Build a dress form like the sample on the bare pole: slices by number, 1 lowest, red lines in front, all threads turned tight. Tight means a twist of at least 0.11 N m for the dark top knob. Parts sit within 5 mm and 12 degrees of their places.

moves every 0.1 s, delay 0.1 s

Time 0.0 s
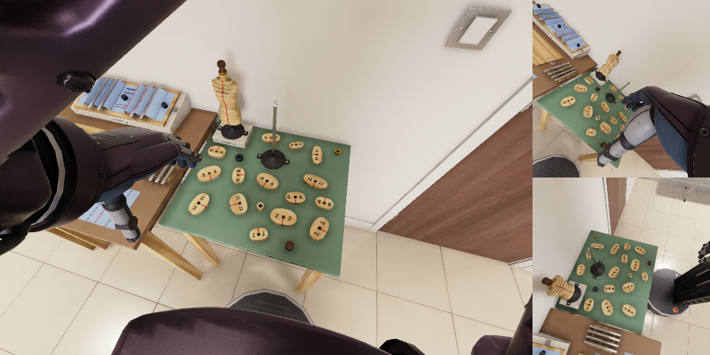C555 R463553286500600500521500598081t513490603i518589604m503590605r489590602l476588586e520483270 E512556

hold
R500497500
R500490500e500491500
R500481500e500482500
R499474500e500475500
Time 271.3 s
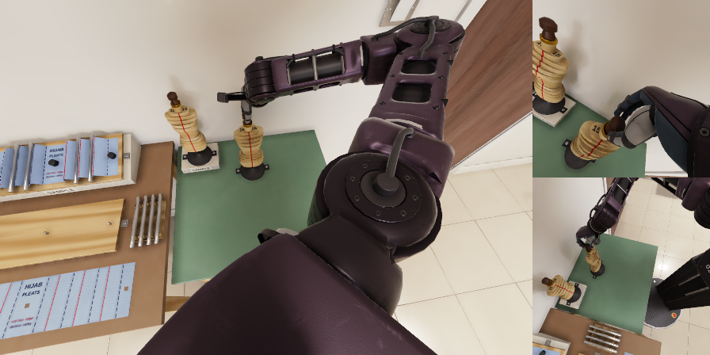C560 R481609367487599497481500598027t512517605i520557605m505558604r491536547l482535543e557550337 E451561

R498499498503448496500t501500500r500498506l500499504
R498498499504452497500r500500503l501498503
R498499499505455498500m500501500r500500503l501498503
R499499499505457498500t500501500r500500502l501499502
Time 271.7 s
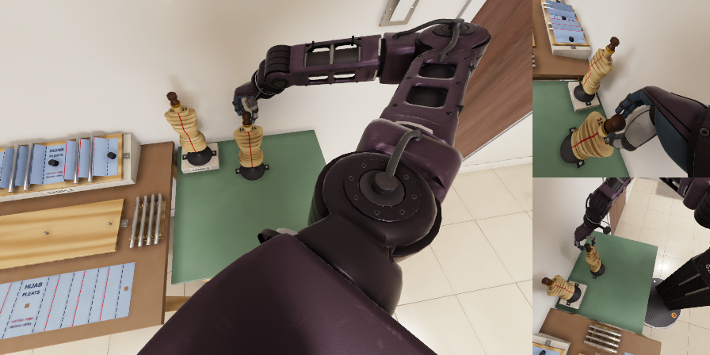C560 R481609366497600495424501565034t513515604i520562605m505562605r491534552l482534547e562549333 E451561

R499499498505457499500
R499500498505456499500r500500502l500500502
R499500498505454500500
R500500498506450500500r500500501
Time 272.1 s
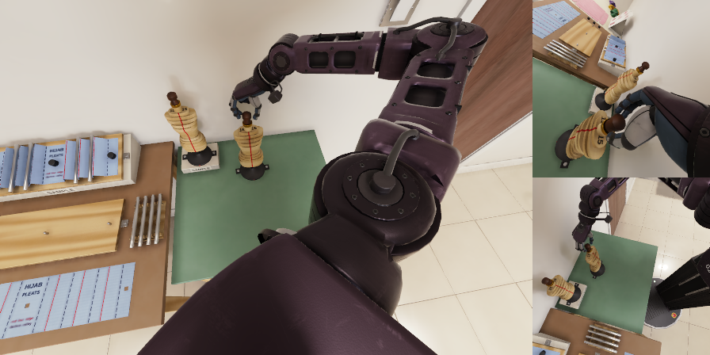C560 R481609366500600501400500508033t513516604i520562605m505562605r492534555l482533549e560550335 E451561

R500499497506446502500
R500499498506444503500e474501515
R501499498506443504500
R501499499505446505500
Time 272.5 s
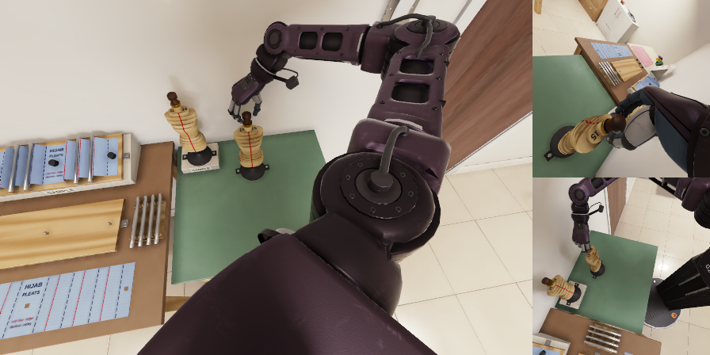C560 R482609366494600507419500442033t513516604i520562605m505562605r492534555l482533550e550551340 E451561

R501500499504450505500e468502514
R500500499502463504500e473494511
R500500499502475502500
R500499499501488501500
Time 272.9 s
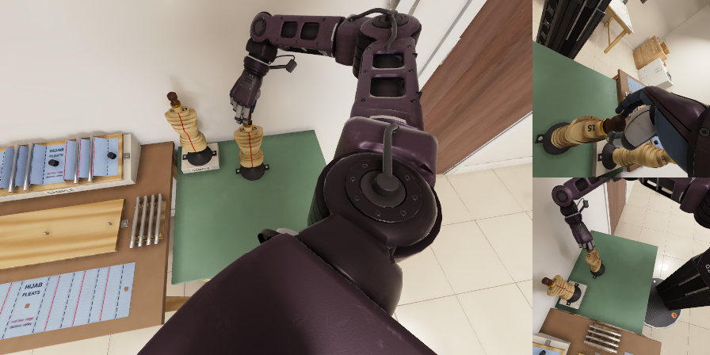C560 R482610366484599505464499407033t513516604i520562605m505562605r492534555l482533550e541549344 E451561

hold
hold
hold
R500500499
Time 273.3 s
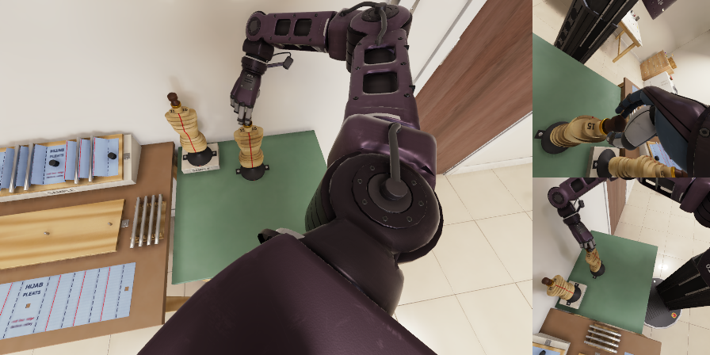C560 R482610366483598505471500404033t513516604i520562605m505562605r492534555l482533550e540549345 E451561

hold
Rt500505500i500495500m500495500
R500499499500502499500t500510500
R500499499500503499500i500495500m500495500
R500499499500504499500t500503500i500495500m500495500
R499500498500504500500t500497500i500495500m500499500
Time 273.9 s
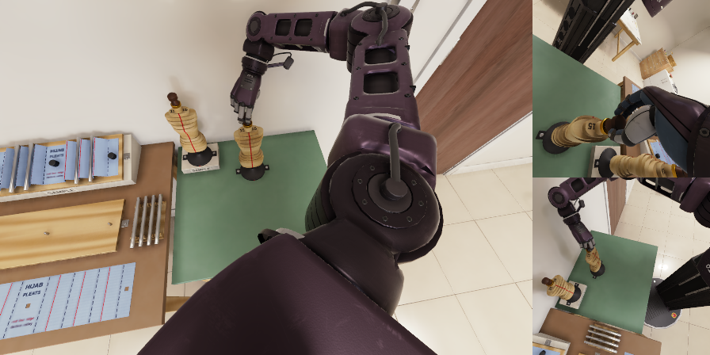C560 R482610366484599505469500405023t513522605i520557605m505558606r492534555l482533550e540549344 E451561

R499500498500505500500t500503499i500499500m500498499
R499500499500507499500t501510498i499498499m500496498r500500499l500501499
R499499499500516498500t502517495i499496498m500494497r500500497l501500498
R499499499499528497500i499495498m500493498
